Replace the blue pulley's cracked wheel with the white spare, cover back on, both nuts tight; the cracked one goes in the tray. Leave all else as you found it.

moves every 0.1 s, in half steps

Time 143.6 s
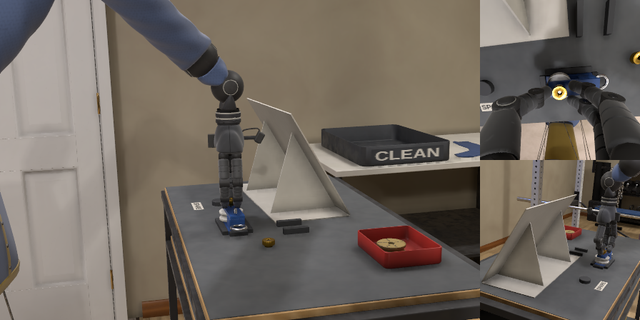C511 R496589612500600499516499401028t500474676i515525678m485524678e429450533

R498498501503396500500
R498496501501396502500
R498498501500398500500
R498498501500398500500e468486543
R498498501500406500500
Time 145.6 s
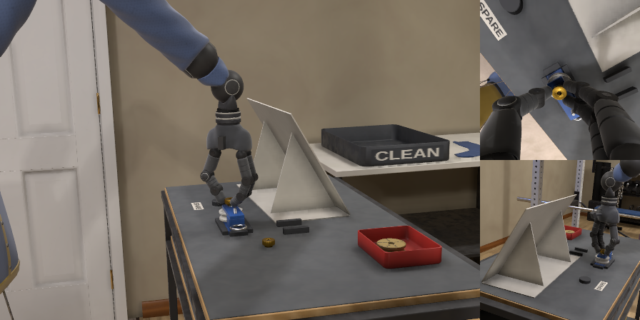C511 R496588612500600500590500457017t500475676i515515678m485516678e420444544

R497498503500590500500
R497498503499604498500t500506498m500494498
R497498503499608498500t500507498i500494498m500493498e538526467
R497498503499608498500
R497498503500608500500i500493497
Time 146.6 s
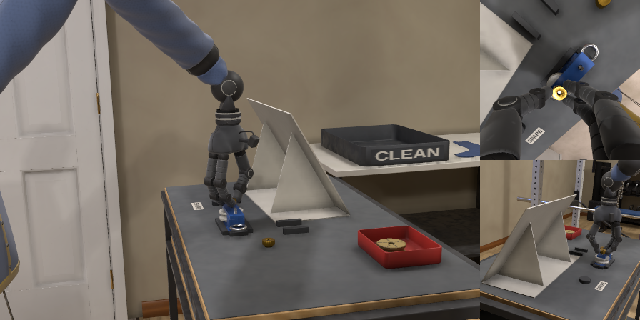C511 R496589612500600500427500432017t500476676i515514678m485515678e439457524

R497496503500604500500
R498498504500602500500e533536481
R500498503497602500500
R498496501497602500500
R498498501499602498500e530536483
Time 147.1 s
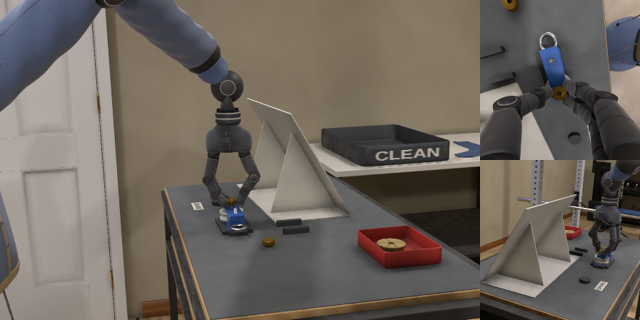C511 R496589612500600500403500522016t500476676i515514678m485515678e447466518

R498498501500602500500
R498498501500602500500e526534487
R498498501497600500500
R497498503497600500500
R497498503500598500500e522532490
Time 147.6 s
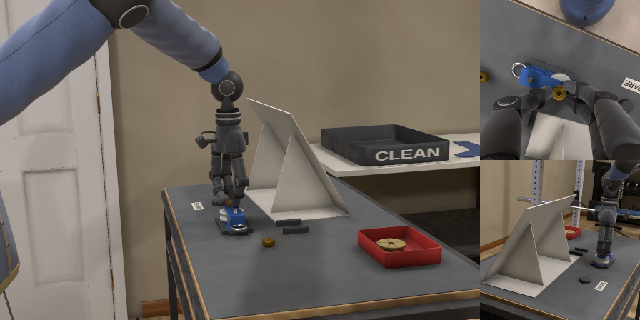C511 R496589612500600500462500593016t500476676i515514678m485515678e453475514

R498498501500598500500
R498498501499596498500
R498498501499596498500e521532494
R497498503500598500500
R497498503498598501500e517530496
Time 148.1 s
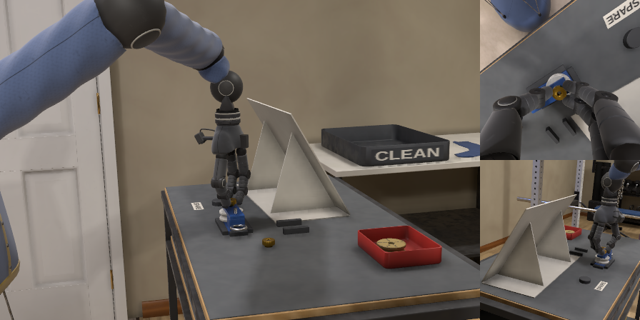C511 R497589612500600500551500586016t500476676i515514678m485515678e459483511

R498498501498596501500
R497498503500570500500
R496498501500532500500
hold
hold
Ri500494498
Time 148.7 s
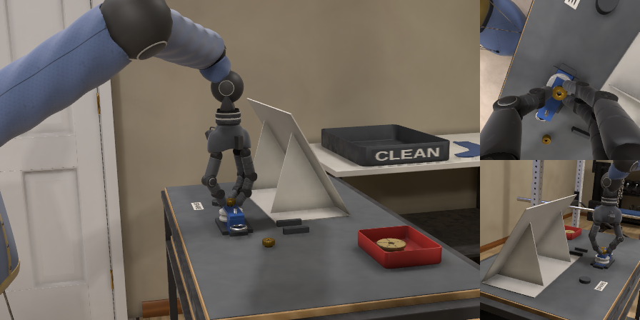C511 R496589612500600500581500558016t500476676i515514678m485516678e461487510

Rt500503499i500497499m500497499e495488507
R497498503500496500500t500499500i500501500m500501500
R497498503499486498500t500498500i500502500m500502500e492486506
R498498501500470500500t500497500i500503500m500503500
R497496503500442500500t500496500i500503500m500504500
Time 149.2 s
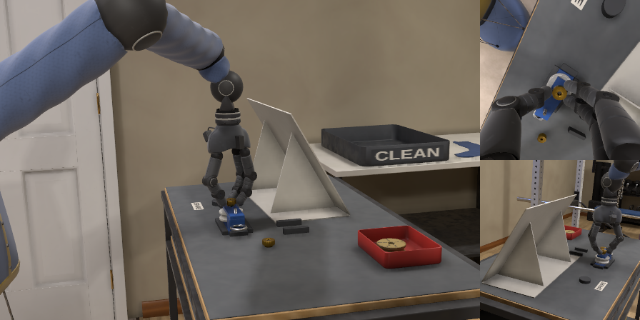C511 R496589612500600500574500567021t500474676i515517678m485518679e459483511

R498498501500416500500i500503500e488478507
R498498501500406500500t500500499
R497496503500402500500t500503500i500506500m500505500e482474509
R498498501501402502500
R500496500500404500500i500505500e480472511
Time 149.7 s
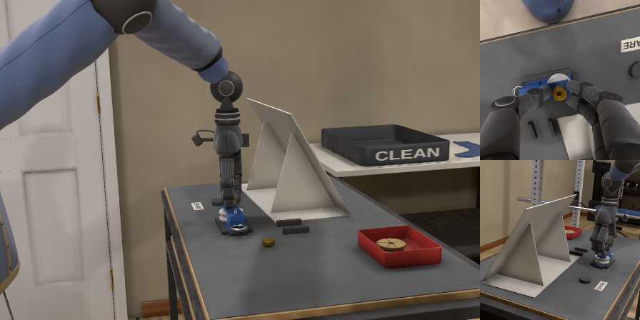C511 R496589612500600500497500600027t500473676i515522678m485523679e454477513

R498498501500404500500
R497498503500400500500e478470515
R498498501501398502500
R498496501501398502500e477470516
R498498501502398499500
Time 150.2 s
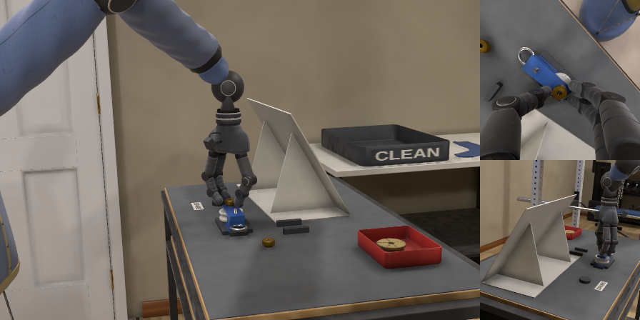C511 R496589612499600500418500557028t500474676i515525678m485525679e448468517

R497496503502398499500
R497498503500400500500e475470523
R500498503500398500500
R498496501500398500500
R498496501501398502500e473472524
